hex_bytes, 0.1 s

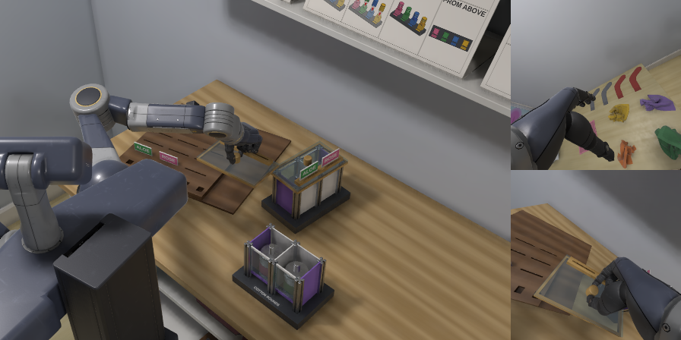R -35 1109 1309, -9 99 8, 60 -1 80, 8, tips 15 30 124, 15 61 126, 6 45 63, -10 42 56, -22 42 51. L -764 1035 1070, 0 100 0, 85 0 -53, 96, tips 15 12 123, 21 -106 124, 4 -106 125, -13 -107 122, -28 -104 102. Base. Camera 1292, 1 66 75, 100 -1 0

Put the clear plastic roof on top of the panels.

6D47497B27F3803823FFF800800800800800800800800800800800800800800800800800800800800800000800800800800800800800800800800800800800800800800800800
